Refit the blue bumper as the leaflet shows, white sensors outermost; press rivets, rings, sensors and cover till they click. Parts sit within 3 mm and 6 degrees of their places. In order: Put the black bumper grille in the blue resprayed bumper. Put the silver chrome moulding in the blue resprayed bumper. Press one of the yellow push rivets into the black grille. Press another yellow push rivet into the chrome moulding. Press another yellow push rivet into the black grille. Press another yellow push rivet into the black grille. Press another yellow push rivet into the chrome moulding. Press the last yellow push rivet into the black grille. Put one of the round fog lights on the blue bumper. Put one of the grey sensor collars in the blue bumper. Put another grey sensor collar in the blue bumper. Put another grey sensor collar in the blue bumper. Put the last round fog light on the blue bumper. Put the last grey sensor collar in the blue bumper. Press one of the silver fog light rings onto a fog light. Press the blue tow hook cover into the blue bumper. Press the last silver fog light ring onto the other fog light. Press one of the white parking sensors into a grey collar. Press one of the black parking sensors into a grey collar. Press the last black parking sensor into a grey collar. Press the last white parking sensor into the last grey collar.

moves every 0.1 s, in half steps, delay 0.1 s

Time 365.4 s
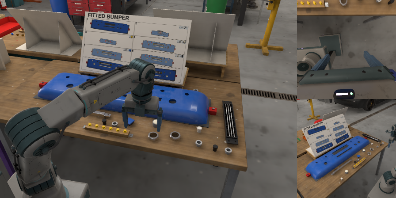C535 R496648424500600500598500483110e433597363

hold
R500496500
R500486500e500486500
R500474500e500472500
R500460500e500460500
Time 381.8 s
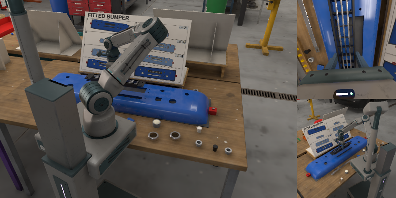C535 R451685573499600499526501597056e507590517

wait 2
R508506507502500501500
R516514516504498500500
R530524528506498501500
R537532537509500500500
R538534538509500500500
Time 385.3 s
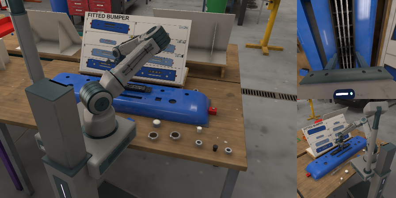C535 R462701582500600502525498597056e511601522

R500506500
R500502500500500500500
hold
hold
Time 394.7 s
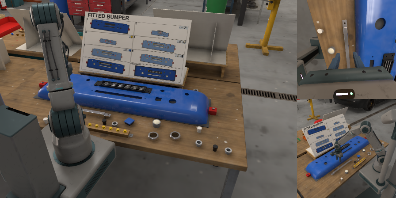C535 R388680544500600500526500597041e408564480

R530562492
R538582489
R544594488
R544594488
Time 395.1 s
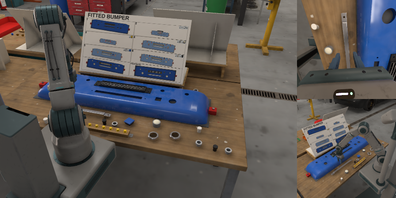C535 R393689543500600500526500597041e409568486

R540584490
R530570492
R517558494
R509542496
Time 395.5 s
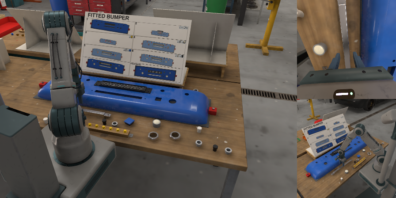C535 R401708541500600500526500597041e411576496

R503528499
R500514500
R500506500
hold
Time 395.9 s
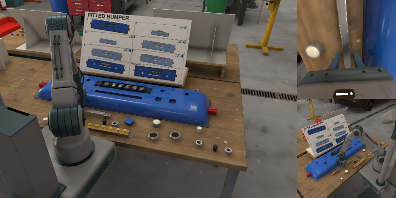C535 R403716540500600500526500597041e411580500

hold
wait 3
R500500500499500502460
hold
hold
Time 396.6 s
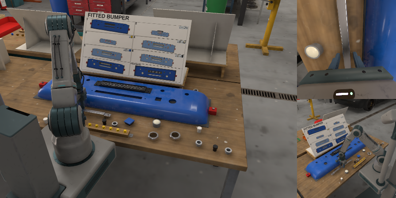C535 R403717540500600500526500597041e411580500

hold
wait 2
R500488500
R502474501
R510452503503500499500
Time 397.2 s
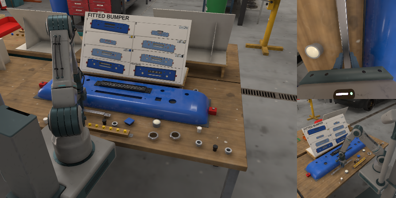C535 R403716540499600499526501597022e412580500

R520434509505500498500
R542426519505500498500e522456457
R563430526505500498500
R582444535504500500500
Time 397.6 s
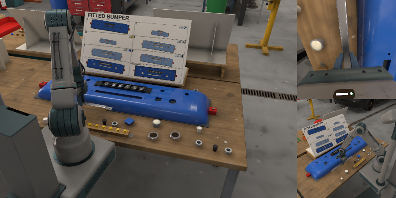C535 R406706541500600502525498597022e415572493

R591458538505500498500
R597472539507500499500
R598482542507500499500
R600488543505500498500
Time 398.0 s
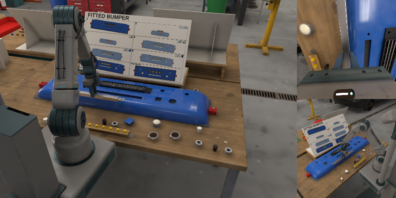C535 R426694549500600507525493597022e425568489

R596494541505500498500
R586500535505500498500
R575502531505500498500
R560504525505500498500
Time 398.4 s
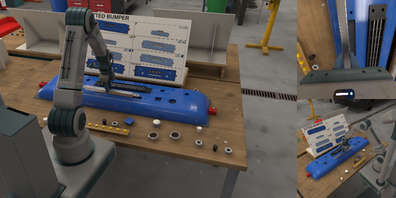C535 R446693558501599511525490596022e436571492

R543506517
R523508508
R508512502
hold
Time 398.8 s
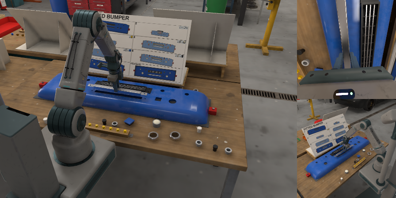C535 R455694561501599513525487596022e442574494

R500502500
hold
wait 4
R500502500
R500506500
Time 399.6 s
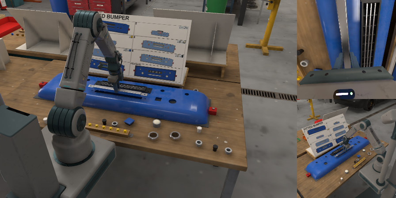C535 R455696562501599513525487596022e442574494

R500510500
R501512498
R501512498
R501510498
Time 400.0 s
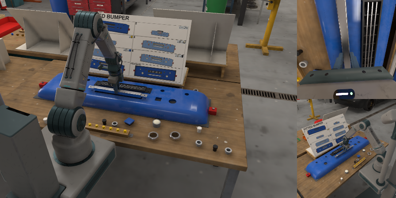C535 R455698562501599513525487596022e442575495

R505506498
R508502498
R508500498498500499500
R503502499
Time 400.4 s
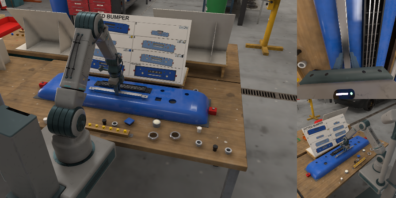C535 R456699561502599513525487596022e443576496

R502502497499500497500
R501502494
R501502494492500502500
R501504498484502505500e496518519
